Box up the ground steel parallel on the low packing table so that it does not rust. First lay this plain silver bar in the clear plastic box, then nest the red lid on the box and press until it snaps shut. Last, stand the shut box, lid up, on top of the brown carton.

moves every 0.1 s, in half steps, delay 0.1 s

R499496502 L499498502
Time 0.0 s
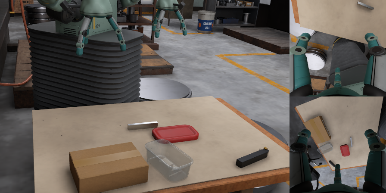C522 R465556490500600500544500590142t500418647i571541647m429541647e402488521 L523559584500600500456500410142t500582647i571459647m429459647e536504654

R498496501
R492496500
R483498495
R470498487498500499500
R456500479499500498500
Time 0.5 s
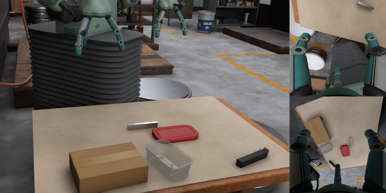C522 R463556489500600500544500590142t500418647i571541647m429541647e400488521 L523559584500600500456500410142t500582647i571459647m429459647e536504654

R443504473499498498500e454526493
R432508469e445534490
R424516469499496498500e439542488
R417524469501494498500e434548489
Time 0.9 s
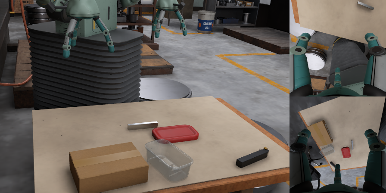C522 R453557484502600500543500590142t500418647i571541647m429541647e391493520 L523559584500600500456500410142t500582647i571459647m429459647e536504654

R415534471503492497500e433558488
R416546473505490497500e433570486
R421558477505486497500e438580484
R430568483505482497500e445588482
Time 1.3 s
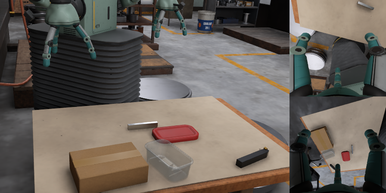C522 R440564479504600502539497592142t500418647i571541647m429541647e379503518 L523559584500600500456500410142t500582647i571459647m429459647e536504654

R445578490507478498500e454596480
R461584497507474498500e467602478
R480588503509470497500e480606475
R500588508507464496500e495606474
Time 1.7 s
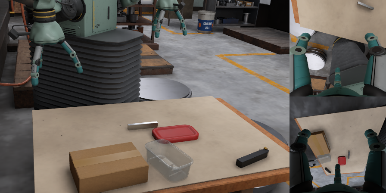C522 R433577478505600507526492596142t500418647i571541647m429541647e372519516 L523559584500600500456500410142t500582647i571459647m429459647e536504654

R517586511507460498500e510606472
R535580517505458497500e526604468
R551572517502454499500e541598468
R565560519499452498500
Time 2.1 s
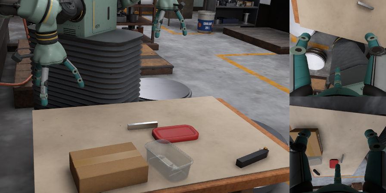C522 R437591479505599511504488599142t500418647i571541647m429541647e374534511 L523559584500600500456500410142t500582647i571459647m429459647e536504654

R575550520496452499500e561578470
R581538522494452498500e569566472 Le499500496
R586524521494454498500e573554473
R586512519492454500500e576540477
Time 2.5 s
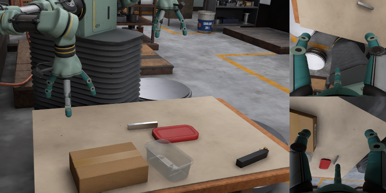C522 R449598482503599511478490597142t500418647i571541647m429541647e384545507 L523559584500600500456500410142t500582647i571459647m429459647e536504654

R583502516490458499500e577530479
R576496516487462500500e570518483
R567490514487466500500e560508487
R559488513489470501500
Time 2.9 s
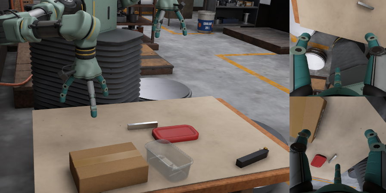C522 R461599485501600505457496590142t500418647i571541647m429541647e395549504 L523559584500600500456500410142t500582647i571459647m429459647e536504654

R547486510491476502500
R537488509492482500500
R525488505494488500500
R515492505
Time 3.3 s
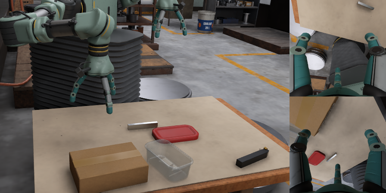C522 R468597485500600501447499585142t500418647i571541647m429541647e401549503 L523559584500600500456500410142t500582647i571459647m429459647e536504654

hold
R501496502500498500500
hold
hold
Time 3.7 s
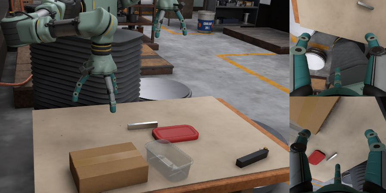C522 R469597486500600500445500584142t500418647i571541647m429541647e402549503 L523559584500600500456500410142t500582647i571459647m429459647e536504654

R499496502
hold
hold
R499494502
hold
R499494504
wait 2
R499496502
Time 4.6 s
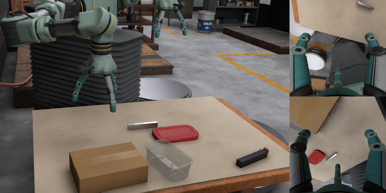C522 R469597486500600500445500584142t500418647i571541647m429541647e402549503 L523559584500600500456500410142t500582647i571459647m429459647e536504654

hold
R504496501t500504500i497498500m503498500
R521498500t500512500i490494500m510494500
R543500496i490494500m510494500
R564504494t500510499i491495499m509495499
R578506492t500506500i491495500m509495500
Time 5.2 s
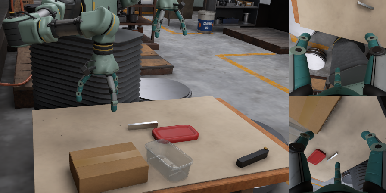C522 R473597485500600500445500584125t500429647i561535647m439535647e407550502 L523559584500600500456500410142t500582647i571459647m429459647e536504654

R584506491498500499500t500505500i490495500m510495500
R586506490t500505500i490494500m510494500
R588506491t500506500i490494500m510494500
R588508491t500508500i490494500m510494500
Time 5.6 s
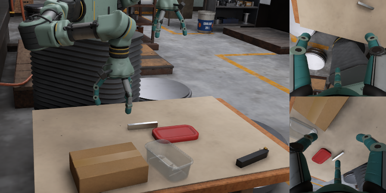C522 R486599483500600500445500584102t500437647i550529647m450529647e421551503 L523559584500600500456500410142t500582647i571459647m429459647e536504654

R586514490t500508500i490494500m510494500
R584520490t500509500i490494500m510494500
R578532492t500509500i490494500m510494500
R571544492t500509500i490494500m510494500
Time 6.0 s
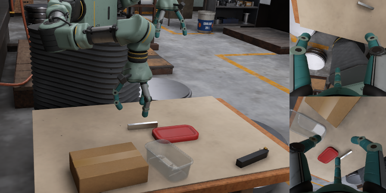C522 R500601481500600500445500584078t500447647i538522647m462522647e436552505 L523559584500600500456500410142t500582647i571459647m429459647e536504654

R560558495t500510500i495497500m505497500
R549566496t500512500i496498500m504498500
R536570498t500512500
R525564499t500505499i490494497m510494497
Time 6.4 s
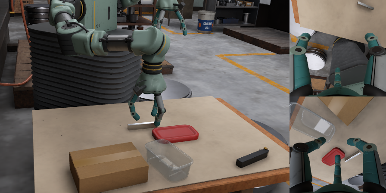C522 R510611480500600500445500584058t500460647i531518647m469518647e446557509 L523559584500600500456500410142t500582647i571459647m429459647e536504654

R515546500t500503500i499499500m501499500
Rt500502500
hold
Rt500501500
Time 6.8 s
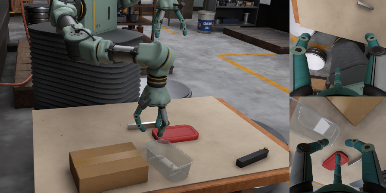C522 R512619480500600500445500584050t500466647i528516647m472516647e449560511 L523559584500600500456500410142t500582647i571459647m429459647e536504654

Ri501501500m499501500
hold
R498504501
R498518501
R495532503
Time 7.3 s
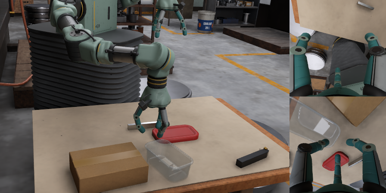C522 R512620480500600500445500584052t500466647i529517647m471517647e449560511 L523559584500600500456500410142t500582647i571459647m429459647e536504654

R495544503
R495548503
R498544501
R493534510
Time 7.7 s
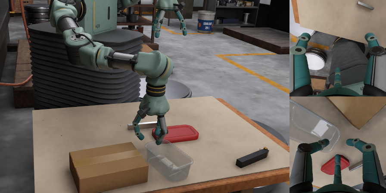C522 R512627480500600500445500584052t500466647i529517647m471517647e449564512 L523559584500600500456500410142t500582647i571459647m429459647e536504654

R481518528
R469506549
R455500568
R447498580
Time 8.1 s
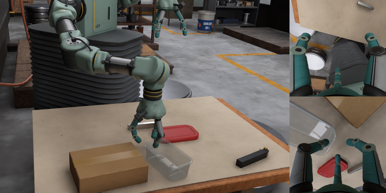C522 R508630486500600500445500584052t500466647i529517647m471517647e442567510 L523559584500600500456500410142t500582647i571459647m429459647e536504654

R443498587
R440498589500500500500
R440496589
R447496580e445516496
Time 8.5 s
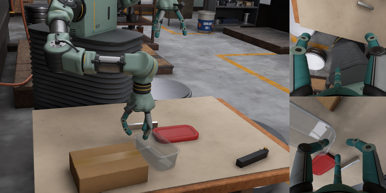C522 R499630499500600499445501584052t500466647i529517647m471517647e429569507 L523559584500600500456500410142t500582647i571459647m429459647e536504654

R455496568
R472496546
R489494517
R500486500
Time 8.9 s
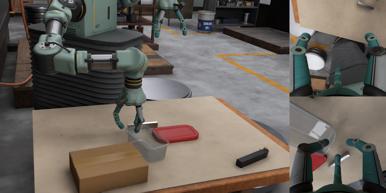C522 R494630507500600499445501584052t500466647i529517647m471517647e423571507 L523559584500600500456500410142t500582647i571459647m429459647e536504654

R504474495
R502456499
R500438500
R499438502
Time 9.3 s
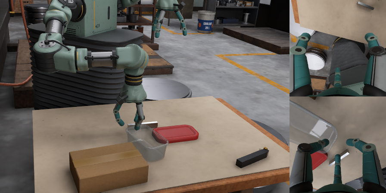C522 R494625507500600499445501584052t500466647i529517647m471517647e424568506 L523559584500600500456500410142t500582647i571459647m429459647e536504654

R499456502
hold
hold
hold
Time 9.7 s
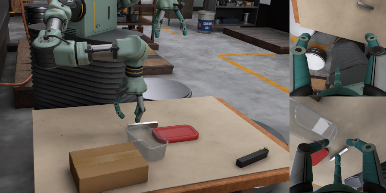C522 R494620507500600499445501584052t500466647i529517647m471517647e424565505 L523559584500600500456500410142t500582647i571459647m429459647e536504654

hold
R503480511500504500500t500498500i502501500m498501500
R507468525500508500500
R521466556500516500500
R532480582500524500500
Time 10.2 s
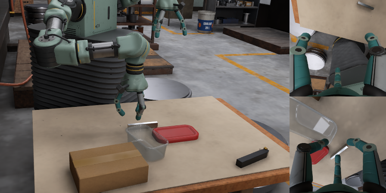C522 R495617510500600500448501586056t500464647i531518647m469518647e425564505 L523559584500600500456500410142t500582647i571459647m429459647e536504654

R539500601500530500500
R540520604500534500500e561528520
R530536582500530500500e548534521
R521544556500526500500e531526515
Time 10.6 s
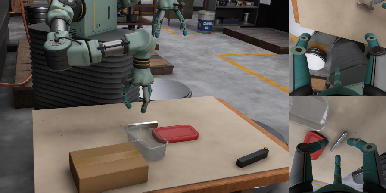C522 R502619525500600499463501593056t500464647i531518647m469518647e434568508 L523559584500600500456500410142t500582647i571459647m429459647e536504654

R510536530
hold
R500506506
hold
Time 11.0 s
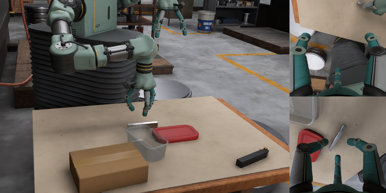C522 R503623528500600499470501595056t500464647i531518647m469518647e436570509 L523559584500600500456500410142t500582647i571459647m429459647e536504653

hold
R499516502t500504500i496498500m504498500
R499536502502500501500t500505500i495497500m505497500
R499556502t500505500
R499564502t500505500i495497500m505497500
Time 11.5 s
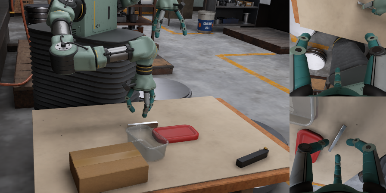C522 R503627529500600500470500595048t500468647i528516647m472516647e435573510 L523559584500600500456500410142t500582647i571459647m429459647e536504654

R499562502t500505500i495497500m505497500
R499556504t500505500i495497500m505497500
R499538502t500505500i495497500m505497500
Rt500505500i495497500m505497500
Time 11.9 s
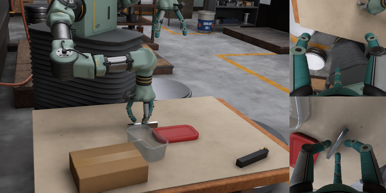C522 R503637529500600501470499595036t500474647i522513647m478513647e435578512 L523559584500600500456500410142t500582647i571459647m429459647e536504654

Rt500505500i495497500m505497500
Rt500505500i495497500m505497500
Rt500505500i495497500m505497500
Rt500505500i495497500m505497500
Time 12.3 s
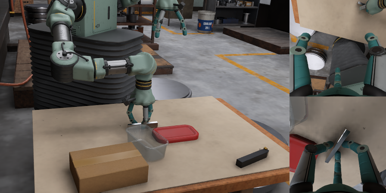C522 R503639529500600500470499595023t500480647i517510647m483510647e435579512 L523559584500600500456500410142t500582647i571459647m429459647e536504654

Rt500505500i495497500m505497500
Rt500500499i495497500m505497500
Rt500499499i500499499m506496499
Rm506496499
